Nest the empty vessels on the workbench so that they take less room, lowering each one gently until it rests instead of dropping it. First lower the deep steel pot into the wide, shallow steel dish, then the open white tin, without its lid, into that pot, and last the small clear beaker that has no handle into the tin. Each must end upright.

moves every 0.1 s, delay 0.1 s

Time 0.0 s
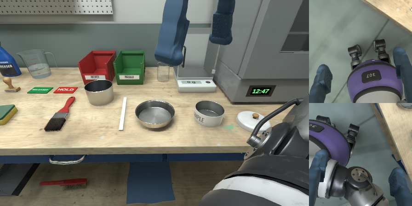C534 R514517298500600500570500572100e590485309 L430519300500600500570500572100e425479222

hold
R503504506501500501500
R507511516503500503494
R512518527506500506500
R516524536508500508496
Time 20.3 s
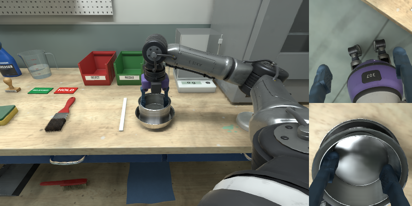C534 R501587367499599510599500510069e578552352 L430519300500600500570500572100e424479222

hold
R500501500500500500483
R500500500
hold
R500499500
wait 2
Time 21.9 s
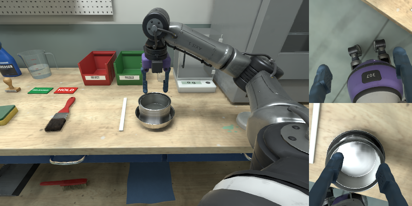C534 R502571374499599514600500508061e575549354 L430519300500600500570500572100e424479222

R507497551511505499504
R507499553511506500500
R508499554511506500505
R508499554511505499500
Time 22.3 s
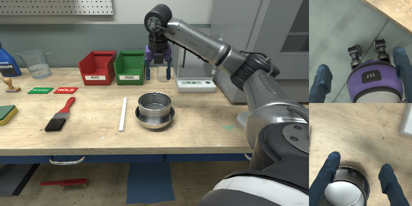C534 R505569396502596528600499499069e573549354 L430519300500600500570500572100e424479222

R507499553511505499505
R507499553512505499500
R508499553512505500505
R508499554512506500500
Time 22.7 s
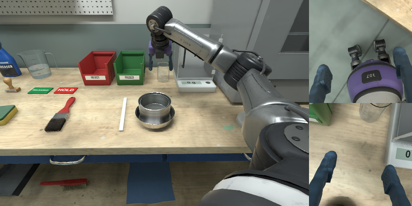C534 R508569420506591542600498491079e568549356 L430519300500600500570500572100e424479222

R507499553512506499505
R507500550512505499500
R506502545512505499500
R505505533508503500500
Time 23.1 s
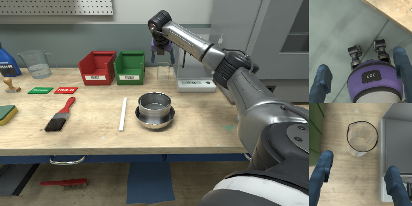C534 R512568442511583555598499482085e560548358 L430519300500600500570500572100e424479222

R502507520504501500500
R501505510
hold
hold
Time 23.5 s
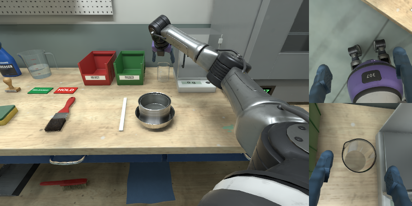C534 R513571450512580559598500480085e556548358 L430519300500600500570500572100e424479222

hold
R501505507
R502510514
R502513516
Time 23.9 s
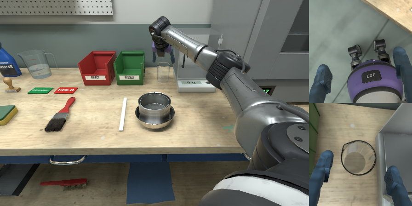C534 R513572452512580559598500480085e555548359 L430519300500600500570500572100e424479222

R502515515
R502518512
R500520507
R500518503
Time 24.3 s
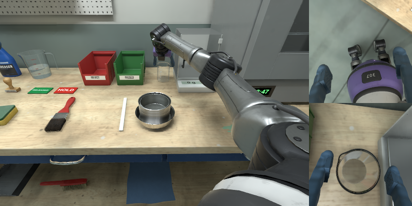C534 R514580458512580559598500480085e550550359 L430519300500600500570500572100e424479222

R500514501500500500472
R500508500
R500503500
R500501500
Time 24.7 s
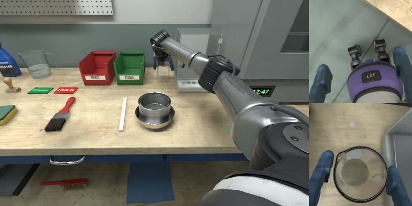C534 R514585459512580559598500480077e549552359 L430519300500600500570500572100e424479222

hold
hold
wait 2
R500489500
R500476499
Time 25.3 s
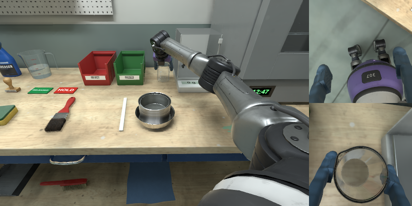C534 R514585459512580559598500480073e549552359 L430519300500600500570500572100e424479222

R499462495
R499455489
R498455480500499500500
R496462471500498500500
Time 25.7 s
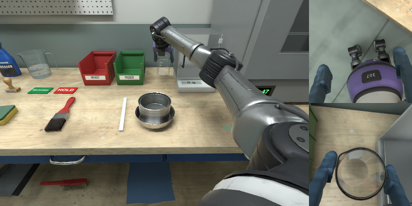C534 R514570456512580559598500480074e550546359 L430519300500600500570500572100e424479222

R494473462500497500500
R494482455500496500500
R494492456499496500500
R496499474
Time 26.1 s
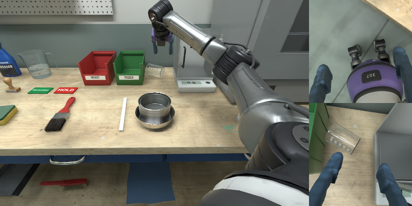C534 R511556440509579561599500485057e561544357 L430519300500600500570500572100e424479222

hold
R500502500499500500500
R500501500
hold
